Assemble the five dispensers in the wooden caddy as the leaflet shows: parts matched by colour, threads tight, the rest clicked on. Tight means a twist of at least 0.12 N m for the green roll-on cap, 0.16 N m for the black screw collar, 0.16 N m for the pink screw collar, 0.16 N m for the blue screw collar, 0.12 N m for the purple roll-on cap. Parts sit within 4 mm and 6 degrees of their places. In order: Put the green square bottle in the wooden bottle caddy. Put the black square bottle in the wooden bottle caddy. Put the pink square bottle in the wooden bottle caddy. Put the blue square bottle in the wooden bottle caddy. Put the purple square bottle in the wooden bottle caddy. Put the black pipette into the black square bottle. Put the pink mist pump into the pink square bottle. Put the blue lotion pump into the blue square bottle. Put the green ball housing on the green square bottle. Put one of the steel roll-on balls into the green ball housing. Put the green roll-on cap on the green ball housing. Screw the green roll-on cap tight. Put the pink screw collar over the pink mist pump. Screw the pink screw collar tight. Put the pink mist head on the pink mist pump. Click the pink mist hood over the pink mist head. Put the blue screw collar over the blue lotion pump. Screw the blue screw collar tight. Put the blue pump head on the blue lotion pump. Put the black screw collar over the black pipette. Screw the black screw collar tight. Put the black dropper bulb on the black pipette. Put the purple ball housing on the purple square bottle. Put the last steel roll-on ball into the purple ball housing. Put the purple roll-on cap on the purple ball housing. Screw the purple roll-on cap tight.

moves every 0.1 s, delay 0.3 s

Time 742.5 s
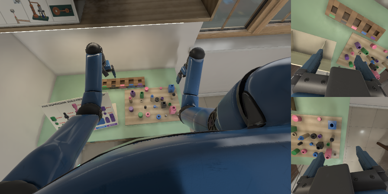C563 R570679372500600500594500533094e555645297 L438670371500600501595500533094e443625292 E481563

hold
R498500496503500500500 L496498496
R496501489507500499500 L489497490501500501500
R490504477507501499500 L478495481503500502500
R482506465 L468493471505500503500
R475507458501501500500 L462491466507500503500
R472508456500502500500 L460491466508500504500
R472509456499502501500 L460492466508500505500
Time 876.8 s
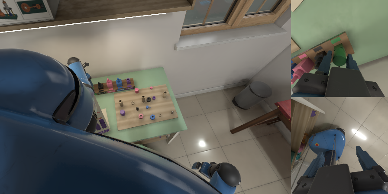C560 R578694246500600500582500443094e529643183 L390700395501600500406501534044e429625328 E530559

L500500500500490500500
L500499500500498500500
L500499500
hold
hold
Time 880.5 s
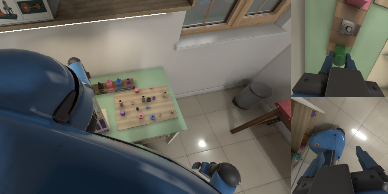C560 R578694246500600500582500443094e529643183 L390701395500600500510500401035e429625327 E530559

L500499500500546499514
L500500499500529499509
L500499499500511500500
hold
hold
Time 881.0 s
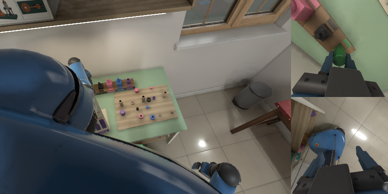C560 R578694246500600500582500442094e529643183 L390701395500600500432500427035e429625328 E530559

L500500500
hold
hold
hold
L500499500500479500500
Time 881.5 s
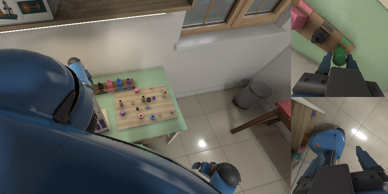C560 R578694246500600500582500443094e529643183 L390701395500600500425500434044e429625328 E530559

L500499500500458500500
L500500500500451500500
L500500500500450500500
L500500500500451500500
L500500500500451500500
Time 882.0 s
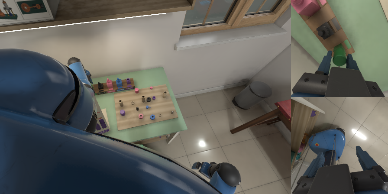C560 R578694246500600500582500442094e529643183 L390701395500600500458500409044e429625328 E530559

L500499500499451500500
L500499499499450500500
L500500500500450501500
L501500500500451501500
L501499500500451500500
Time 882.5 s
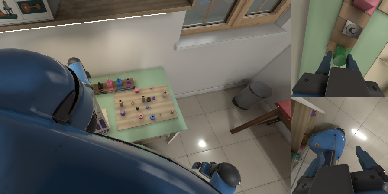C560 R578694246500600500582500443094e529643183 L390701396500600500550500413044e429625328 E530559

L500500499499450500500
L500500499499450500500
L500499501500451500500
L500500500500451500500
L500500500500451500500
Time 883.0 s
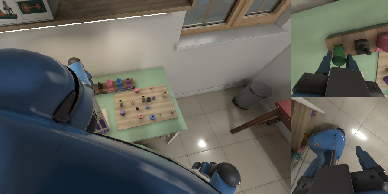C560 R578694246500600500582500443094e529643183 L390701395500600499600500491044e429625328 E530559

L500500500500450500500
L500500500500450500500
L500499500499451500500
L500499499499451500500
L500500500500451501500
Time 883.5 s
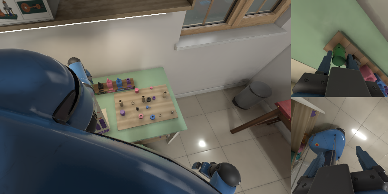C560 R578694246500600500582500443094e529643183 L390701395500600500565500576044e429625328 E530559

L500501500500455501485
L500500500500472500500
L500499500500490500500
hold
L500500500500500500500
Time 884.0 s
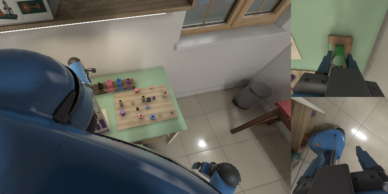C560 R578694246500600500582500442094e529643183 L390701395500600500484500599044e429624328 E530559

hold
L500499500500500500491
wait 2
L500500500500521500500
L500500500501542500500
L500500500501548500500
